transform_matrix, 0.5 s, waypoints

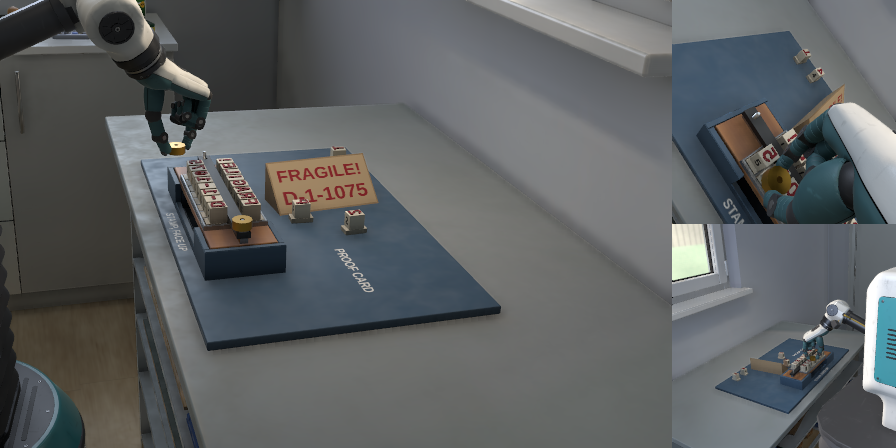R 482 -344 122, 0 1 -100, 82 58 0, 10, tips 14 30 124, 15 65 125, 7 45 62, -10 43 56, -22 42 51. Base. Camera 473 -1571 548, 18 89 -41, 98 -18 5
matrix: -0.576 0.817 0.001 0.482 0.817 0.576 0.007 -0.344 0.005 0.005 -1.000 0.122; gripper: 0.010; thumb: 0.014 0.030 0.124; index: 0.015 0.065 0.125; middle: 0.007 0.045 0.062; ring: -0.010 0.043 0.056; little: -0.022 0.042 0.051
base: 0.000 0.000 0.000

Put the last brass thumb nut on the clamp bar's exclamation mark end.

matrix: -0.400 0.917 0.001 0.524 0.917 0.400 0.002 -0.268 0.002 0.001 -1.000 0.112; gripper: 0.000; thumb: 0.016 0.041 0.121; index: 0.017 0.054 0.122; middle: 0.007 0.045 0.063; little: -0.021 0.041 0.051
base: 0.000 0.001 -0.001
